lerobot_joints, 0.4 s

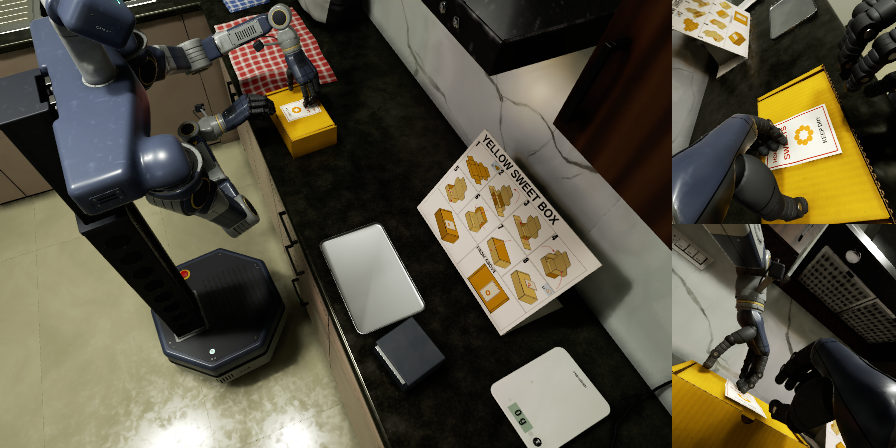R joints -43 26 -51 77 -79 -97 85, 395 156 128, 88 -7 -47, 46 -3 88, 20, tips 15 29 124, 21 64 126, 3 64 125, -12 64 122, -28 67 109. L joints 42 61 -57 75 79 -94 -54, 519 204 99, -6 8 -100, -22 97 9, 70, tips 15 -4 124, 22 -89 125, 4 -89 125, -13 -89 122, -27 -91 108. Torso joints 598. Base. Camera 114 -841 1067, 25 48 -84, 89 -46 0
{"right_j1.pos": -43.0, "right_j2.pos": 26.5, "right_j3.pos": -51.4, "right_j4.pos": 77.2, "right_j5.pos": -79.4, "right_j6.pos": -96.7, "right_j7.pos": 84.5, "right_grip.pos": 21, "right_thumb_x.pos": 15.0, "right_thumb_y.pos": 29.3, "right_thumb_z.pos": 124.1, "right_index_x.pos": 20.6, "right_index_y.pos": 64.1, "right_index_z.pos": 125.8, "right_middle_x.pos": 3.5, "right_middle_y.pos": 64.4, "right_middle_z.pos": 125.3, "right_ring_x.pos": -12.0, "right_ring_y.pos": 64.3, "right_ring_z.pos": 121.9, "right_little_x.pos": -28.1, "right_little_y.pos": 67.2, "right_little_z.pos": 109.4, "left_j1.pos": 42.5, "left_j2.pos": 60.9, "left_j3.pos": -57.1, "left_j4.pos": 75.1, "left_j5.pos": 79.2, "left_j6.pos": -93.6, "left_j7.pos": -53.8, "left_grip.pos": 73, "left_thumb_x.pos": 15.2, "left_thumb_y.pos": -4.4, "left_thumb_z.pos": 124.5, "left_index_x.pos": 21.6, "left_index_y.pos": -89.2, "left_index_z.pos": 125.2, "left_middle_x.pos": 4.3, "left_middle_y.pos": -88.7, "left_middle_z.pos": 124.7, "left_ring_x.pos": -12.7, "left_ring_y.pos": -89.4, "left_ring_z.pos": 121.8, "left_little_x.pos": -27.4, "left_little_y.pos": -91.4, "left_little_z.pos": 108.3, "t1.pos": 598.2, "forward.pos": 0.0, "left.pos": 0.0, "turn_left.pos": 0.0}

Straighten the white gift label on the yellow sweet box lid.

{"right_j1.pos": -39.5, "right_j2.pos": 23.4, "right_j3.pos": -52.3, "right_j4.pos": 81.9, "right_j5.pos": -80.4, "right_j6.pos": -93.8, "right_j7.pos": 82.6, "right_grip.pos": 23, "right_thumb_x.pos": 15.1, "right_thumb_y.pos": 27.3, "right_thumb_z.pos": 124.2, "right_index_x.pos": 20.6, "right_index_y.pos": 66.1, "right_index_z.pos": 125.3, "right_middle_x.pos": 4.0, "right_middle_y.pos": 66.4, "right_middle_z.pos": 125.2, "right_ring_x.pos": -12.5, "right_ring_y.pos": 66.9, "right_ring_z.pos": 121.9, "right_little_x.pos": -27.5, "right_little_y.pos": 69.2, "right_little_z.pos": 109.4, "left_j1.pos": 42.3, "left_j2.pos": 61.0, "left_j3.pos": -57.8, "left_j4.pos": 75.1, "left_j5.pos": 78.6, "left_j6.pos": -94.4, "left_j7.pos": -52.9, "left_grip.pos": 78, "left_thumb_x.pos": 15.2, "left_thumb_y.pos": -4.6, "left_thumb_z.pos": 124.5, "left_index_x.pos": 21.4, "left_index_y.pos": -89.5, "left_index_z.pos": 125.3, "left_middle_x.pos": 3.1, "left_middle_y.pos": -98.8, "left_middle_z.pos": 126.4, "left_ring_x.pos": -12.6, "left_ring_y.pos": -89.6, "left_ring_z.pos": 121.8, "left_little_x.pos": -27.8, "left_little_y.pos": -91.0, "left_little_z.pos": 108.1, "t1.pos": 597.6, "forward.pos": 0.0, "left.pos": 0.0, "turn_left.pos": 0.0}
